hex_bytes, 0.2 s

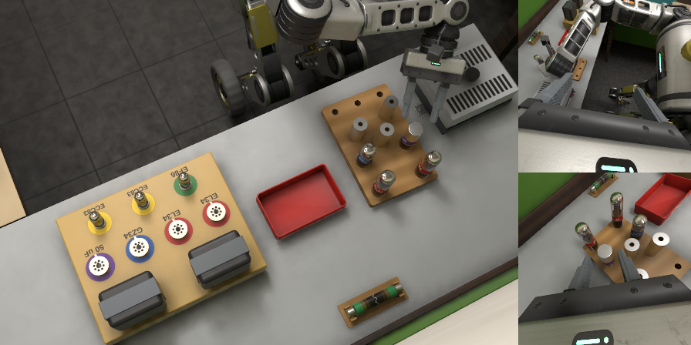R 365 1079 511, -13 65 -75, -99 0 17, 46. L 399 843 833, -68 59 -44, -49 8 87, 110. Base. Camera 1989, 4 94 33, 100 -4 0

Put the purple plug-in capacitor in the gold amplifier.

7FB8028157F580080A942800800800800800800000800800800
